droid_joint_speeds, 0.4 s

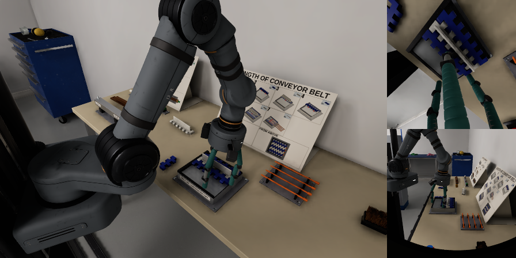R joints 30 -43 26 125 -5 43 -116, 448 -5 59, -14 3 -99, 91 39 -12, 88. Torso joints 778. Base. Camera 188 -461 589, 31 78 -55, 93 -38 -1

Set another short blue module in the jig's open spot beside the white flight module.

[0.00, 0.00, 0.01, 0.01, 0.01, -0.02, 0.01, 0.33, 0.000, 0.000, 0.000, 0.000]
